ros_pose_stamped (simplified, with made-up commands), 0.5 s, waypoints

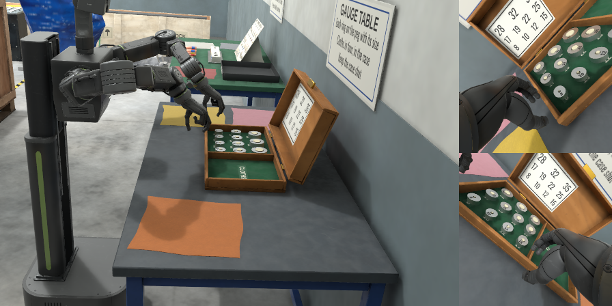R 473 -175 116, 0 -1 -100, 100 1 0, 41, tips 12 13 105, 20 66 106, 6 66 106, -8 34 55, -18 33 50. L 536 95 87, 1 0 -100, -99 11 -1, 35, tips 13 -15 105, 20 -63 105, 5 -63 105, -9 -34 56, -18 -33 50. Base. Camera 471 -1783 703, 7 92 -39, 100 -5 7
right_pose: {position: {x: 0.4728, y: -0.1754, z: 0.1162}, orientation: {x: 0.702, y: 0.712, z: -0.003, w: 0.001}}
right_gripper: {position: 0.0406}
right_thumb: {thumb_x: 0.0123, thumb_y: 0.0127, thumb_z: 0.1046}
right_index: {index_x: 0.0199, index_y: 0.0660, index_z: 0.1056}
right_middle: {middle_x: 0.0056, middle_y: 0.0658, middle_z: 0.1055}
right_ring: {ring_x: -0.0080, ring_y: 0.0339, ring_z: 0.0552}
right_little: {little_x: -0.0179, little_y: 0.0325, little_z: 0.0497}
left_pose: {position: {x: 0.5355, y: 0.0946, z: 0.0871}, orientation: {x: -0.668, y: 0.744, z: -0.001, w: 0.003}}
left_gripper: {position: 0.0350}
left_thumb: {thumb_x: 0.0126, thumb_y: -0.0153, thumb_z: 0.1046}
left_index: {index_x: 0.0199, index_y: -0.0628, index_z: 0.1053}
left_middle: {middle_x: 0.0049, middle_y: -0.0632, middle_z: 0.1051}
left_ring: {ring_x: -0.0086, ring_y: -0.0342, ring_z: 0.0556}
left_little: {little_x: -0.0183, little_y: -0.0326, little_z: 0.0501}
base: {forward: 0.0000, left: 0.0000, turn_left: 0.000}

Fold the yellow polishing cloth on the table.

right_pose: {position: {x: 0.4856, y: -0.0239, z: 0.0877}, orientation: {x: 0.691, y: 0.723, z: 0.001, w: 0.002}}
right_thumb: {thumb_x: 0.0122, thumb_y: 0.0128, thumb_z: 0.1046}
right_middle: {middle_x: 0.0056, middle_y: 0.0657, middle_z: 0.1055}
right_ring: {ring_x: -0.0080, ring_y: 0.0339, ring_z: 0.0553}
right_little: {little_x: -0.0177, little_y: 0.0325, little_z: 0.0498}
left_pose: {position: {x: 0.4742, y: 0.1986, z: 0.0875}, orientation: {x: -0.724, y: 0.690, z: 0.000, w: 0.001}}
left_gripper: {position: 0.0353}
left_thumb: {thumb_x: 0.0128, thumb_y: -0.0145, thumb_z: 0.1046}
left_index: {index_x: 0.0199, index_y: -0.0627, index_z: 0.1053}
left_middle: {middle_x: 0.0048, middle_y: -0.0635, middle_z: 0.1051}
left_little: {little_x: -0.0181, little_y: -0.0325, little_z: 0.0502}
base: {forward: -0.0001, left: 0.0000, turn_left: 0.000}
